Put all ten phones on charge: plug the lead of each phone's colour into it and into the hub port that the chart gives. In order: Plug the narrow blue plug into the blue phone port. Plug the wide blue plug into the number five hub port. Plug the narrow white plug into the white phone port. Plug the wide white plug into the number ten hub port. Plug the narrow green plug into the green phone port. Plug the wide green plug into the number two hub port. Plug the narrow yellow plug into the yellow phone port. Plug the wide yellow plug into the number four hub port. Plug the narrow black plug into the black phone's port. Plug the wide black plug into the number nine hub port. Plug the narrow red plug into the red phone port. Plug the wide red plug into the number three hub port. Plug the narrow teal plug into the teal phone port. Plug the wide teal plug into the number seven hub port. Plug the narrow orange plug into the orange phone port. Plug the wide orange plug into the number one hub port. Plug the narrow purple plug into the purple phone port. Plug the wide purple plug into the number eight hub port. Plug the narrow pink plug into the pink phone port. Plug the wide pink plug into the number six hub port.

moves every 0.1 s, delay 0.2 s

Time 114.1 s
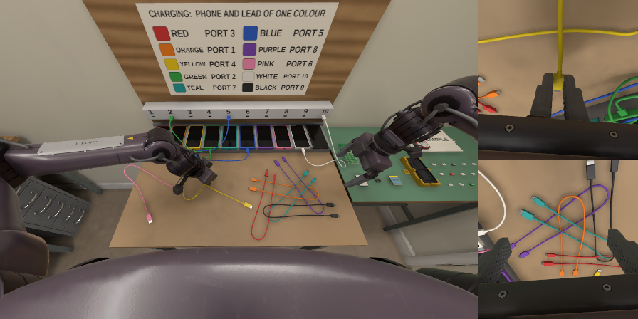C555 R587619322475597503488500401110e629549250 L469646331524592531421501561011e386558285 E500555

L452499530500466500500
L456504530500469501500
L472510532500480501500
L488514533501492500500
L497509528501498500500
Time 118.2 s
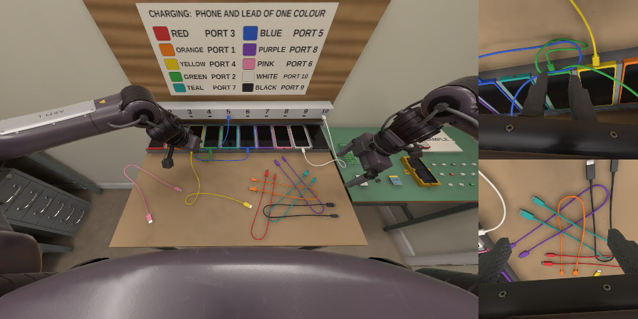C555 R587619322475597503488500401110e629549250 L458624346514592537407500537023e385550283 E500555

L545486459499537500500
L545497459499539500500
L542513463500539500500
L539527467500538500500
L535538469499538499500e525515522
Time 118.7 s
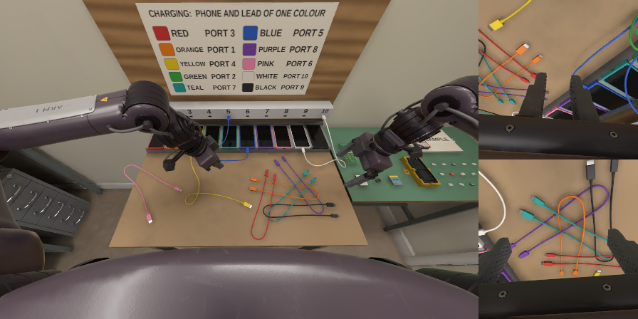C555 R587619322475597503488500401110e629549250 L483617324534592518454500589026e389546288 E500555

L531544471499537499500e529516522
L526545474500535499500
L521542476501532500500
L516532481501526500500
L510522486500518499500
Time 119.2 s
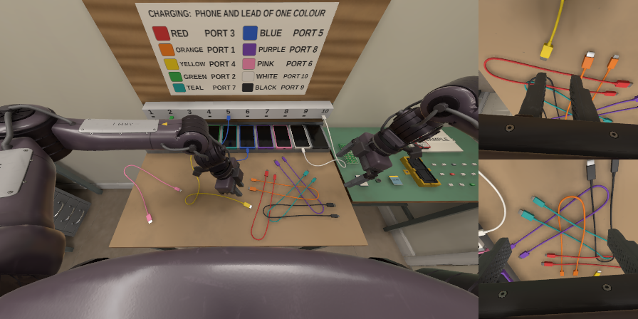C555 R587619321475597503488500401110e629549250 L501640309538592491522501597026e403554299 E500555

L504511492500509499500
hold
hold
hold
hold
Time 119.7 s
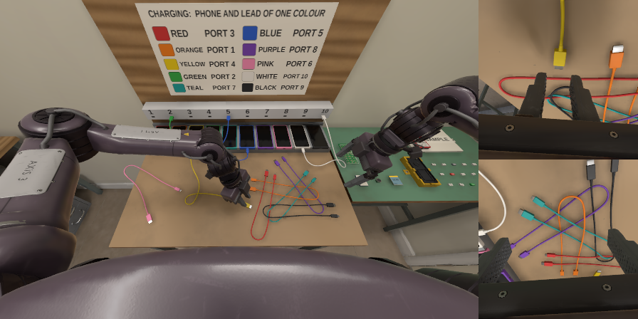C555 R587619321475597503488500401110e629549250 L505648304535592483544500590026e412559303 E500555

hold
L499499500
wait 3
L500511499
L500522499
L500524499
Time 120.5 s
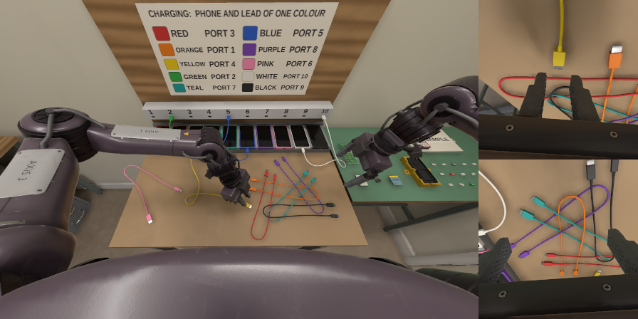C555 R587619321475597503488500401110e629549250 L505649304535592483544500590026e412559303 E500555

L500520499
L499513498e505505501
L499505499
hold
hold
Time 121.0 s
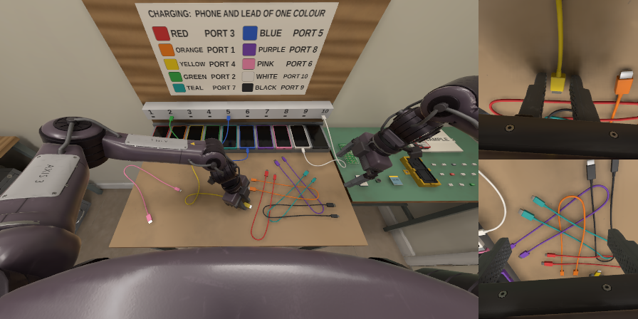C555 R587619321475597503488500401110e629549250 L506659304535592483544500590026e414565303 E500555

L499500499500500500474
hold
hold
hold
hold
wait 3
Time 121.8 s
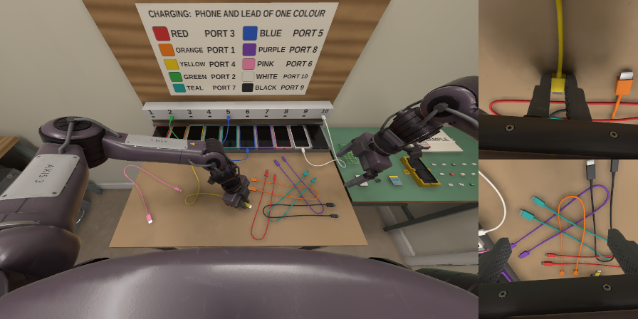C555 R587619321475597503488500401110e629549250 L505659304535592483544500590015e414565304 E500555

L500488500500492500500
L500475503500483500500
L497471513500476500500
L493473524500471500500
L487476536500467500500e486490494
L482478544500465500500
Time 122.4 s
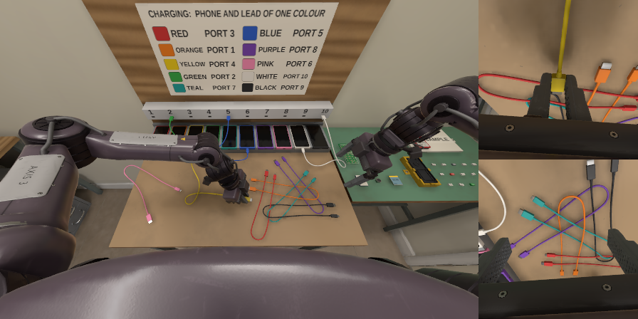C555 R587619321475597503488500401110e629549250 L505649308538592493516500599015e409563302 E500555

L478479549500463500500
L474481550500462500500
L471481549501462500500
L468481547501462500500e497489499
L465481546500462500500
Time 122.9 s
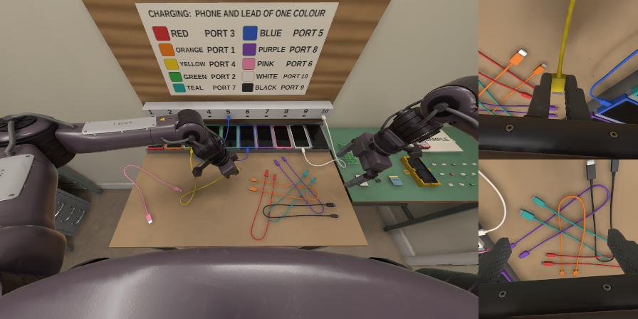C555 R587619321475597503488500401110e629549250 L493638334533592519448501586015e401558298 E500555

L464480543500462500500
L462480541500462500500
L461482541500464500500
L465486543501469500500
L473490544501475501500e521492513
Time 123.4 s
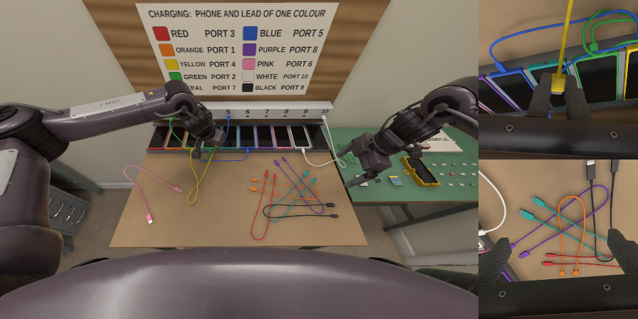C555 R587619321475597503488500401110e629549250 L474628359512592537404501529015e401554298 E500555

L485497543500486501500
L495501541
L499502534
L500501524
L499500512
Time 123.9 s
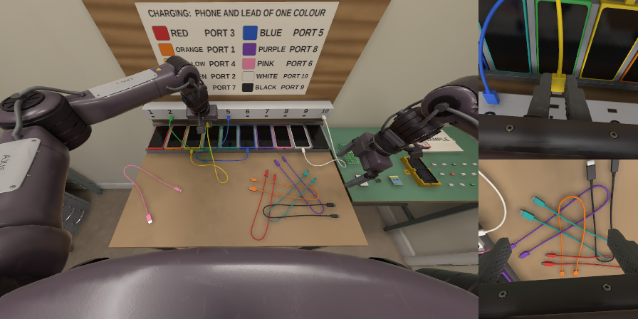C555 R587619321475597503488500401110e629549249 L464625383499592538400500498015e411551303 E500555

L499499502
hold
hold
hold
hold
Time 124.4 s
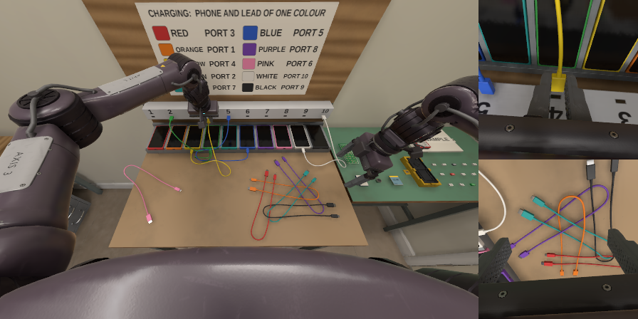C555 R587619321475597503488500401110e629549249 L464625388500592539400500499015e416551305 E500555

hold
L499500498
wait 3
L499500502
L499500505500499500500
L499500505
L499499505
L498499505
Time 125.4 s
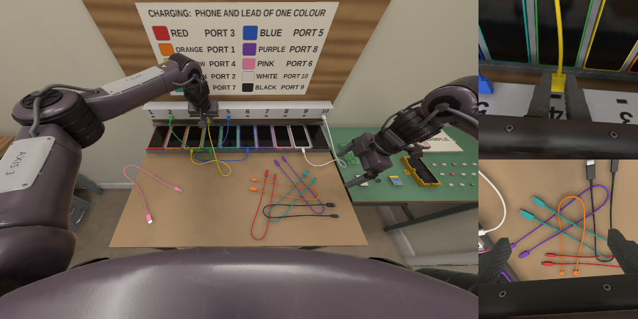C555 R587619321475597503488500401110e629549250 L464625390499592539400500499015e417551306 E500555

L499500505
L499500506
L499500508
L498500509
L498500510
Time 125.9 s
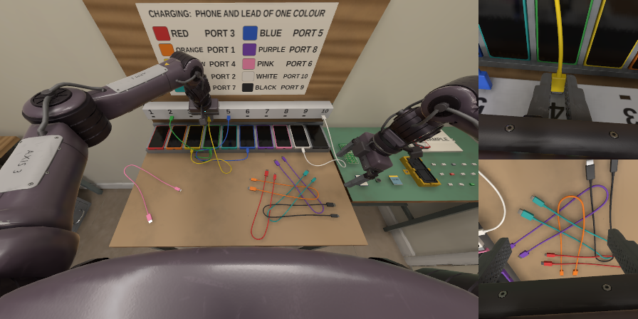C555 R587619322475597503488501401110e629549250 L464625393499592538400500499015e420551308 E500555

hold
hold
hold
R496503494500491500496 L498500504
R492506487500480501488 L498500501502500499512
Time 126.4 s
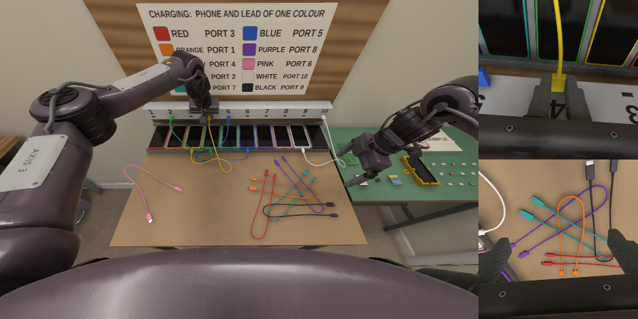C555 R587619322475597503488500401110e629549251 L464625394499593537400500499015e422552309 E500555

R490508480500472501500
R490510475500466502480
R492511472499462502500e498490505
R494511472499461501482e497485508 L499500501
R496511473499461501500e497486511
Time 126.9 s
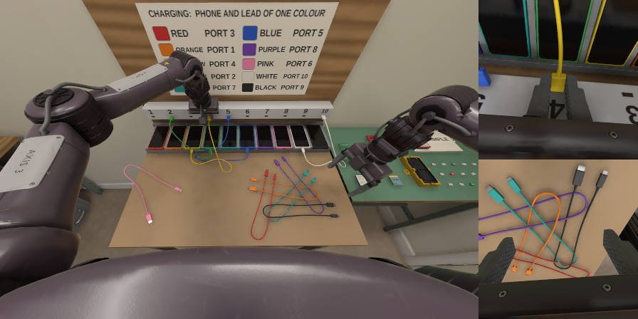C555 R583623312474596491536501407093e629549251 L464625394500592539400501499023e421552307 E500555

R499511472499462501492e496488511
R502511473498461501500e497488512
R504511476498461501492e496489514 L499497497
R506511479498461501500e495489515 L499489494
R507511482498461500492e494490517 L499480488
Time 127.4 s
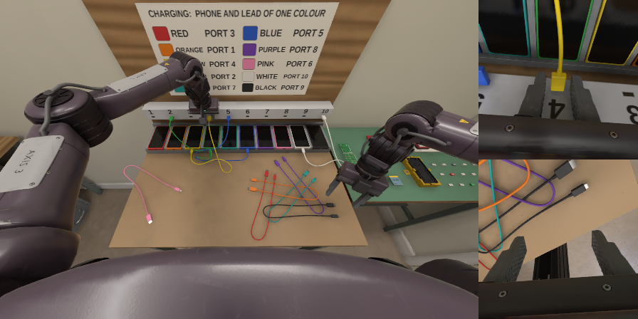C555 R583630297487595473590500457067e627543254 L464625394500592539400500499027e420552307 E500555

R508511484499462500500e494492515 L498477475
R509511486499462500492 L496480461500503500513
R509511489498461499500 L487486453499512500500e459493480
R509511493498461499492 L477494449497522500528
R508511497499462499500 L467500450496529501500
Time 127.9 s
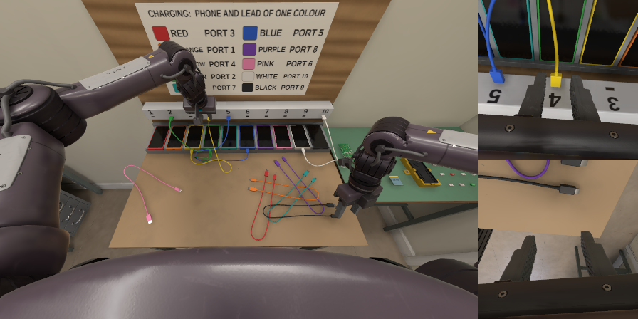C555 R588637289510594468595500531050e625539261 L463616380502592539400500504027e411548303 E500555

R507511500499461499492e492495516 L462503453496533501521
R505511502499461499500 L461504454496534501500
R504511505500462498493 L460504454497534502514
R502511507500463498500 L459504454497533502500
R499510508500466499497 L458504455497531502512
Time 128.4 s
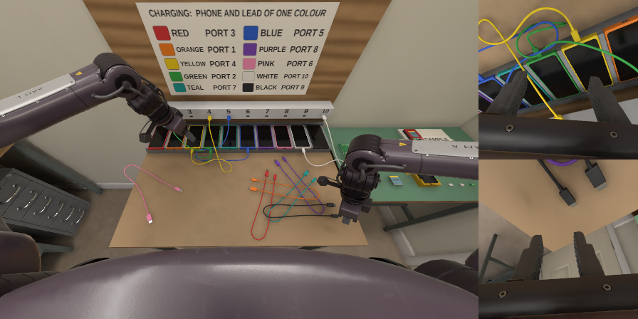C555 R593644289532593482548500588028e621537269 L444616354519594527418500557076e385548283 E500555

R498507506500474499500 L457504456497530503500
R498505504500482499500 L457503457498530503510
R499503502500490500500 L459503461498527502500
L463503466499523502505
L471502474499518502500
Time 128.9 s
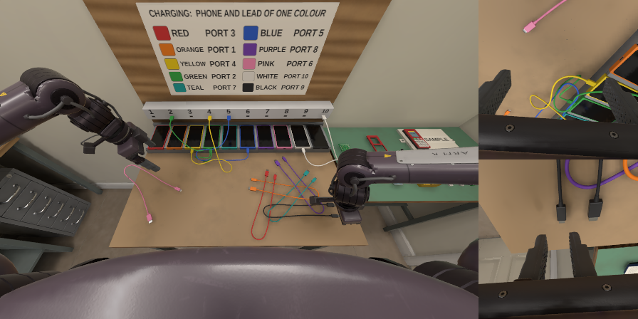C555 R592648293539592500499501600024e619538274 L421618331526596510463500593105e372549259 E500555

L481501482499513502500
L491500491
hold
L500499499500500500500
hold
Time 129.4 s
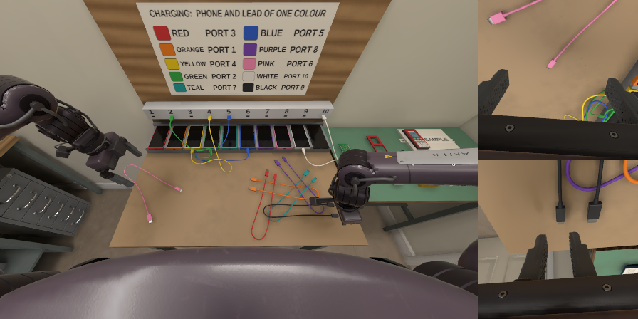C555 R592648293539592500498500600024e619538274 L410619321525597503487500599110e369550249 E500555

hold
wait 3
R502500499 L501499500e501497502
Le501496503
hold
hold
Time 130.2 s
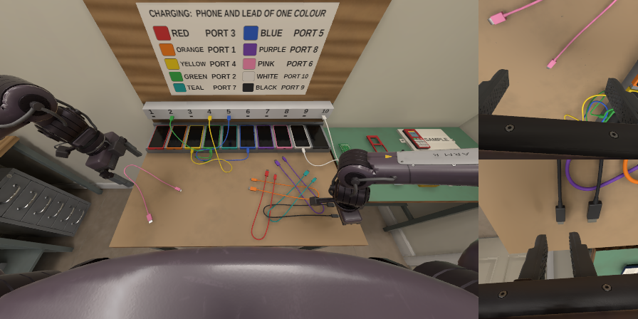C555 R592648293539592500499500600024e620539273 L410619321525597503487500599110e369549249 E500555

R500499499
R499503500500501500500e499506503
R497511502500503500500e498513507
R496516502500504500500e494514513
R497516502500503500500e494512512 L501499499
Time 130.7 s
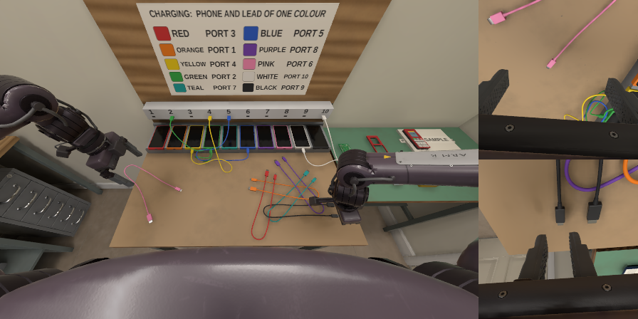C555 R592650293539592500500500600024e620540274 L410619321525597503487500599110e369549250 E500555

R499515501e496512508
R500514499e499512503
R500510498e499509503
R500506499e499505502
hold
